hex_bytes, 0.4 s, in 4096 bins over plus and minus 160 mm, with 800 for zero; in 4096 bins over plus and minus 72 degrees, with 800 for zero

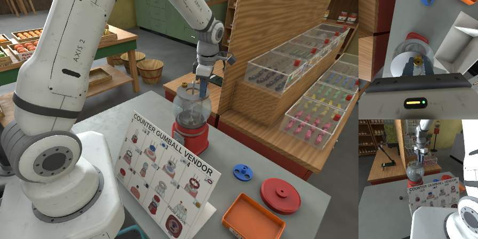R 101 390 661, -1 100 0, -30 0 -95, 24. Base. Camera 722, 1 63 78, 100 -2 0

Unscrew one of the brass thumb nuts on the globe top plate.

8028037F27FA80124CFED800800800
